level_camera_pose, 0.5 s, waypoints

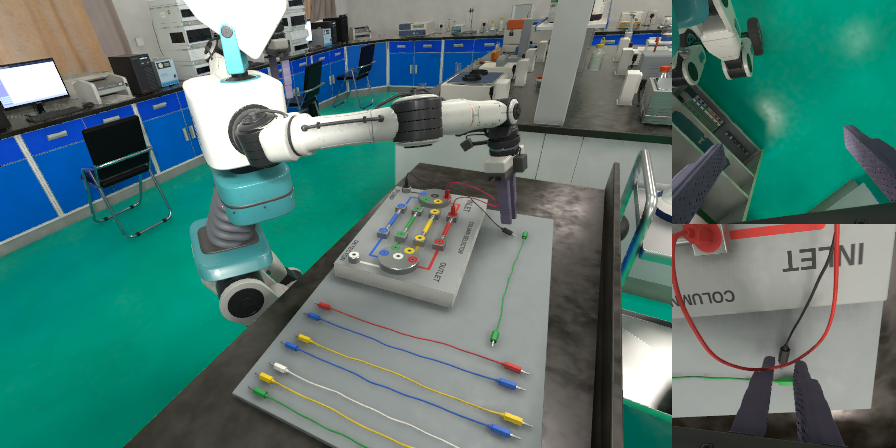R 395 496 782, 16 98 -15, 67 0 74, 21. L -207 252 1319, 0 100 0, -41 0 91, 128. Base. Camera 558, -4 52 85, 100 8 0
R599624445516598485567500574021 L448563580500600500459500591128 B500500500

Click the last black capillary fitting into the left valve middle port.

R598632446516598486567500574021
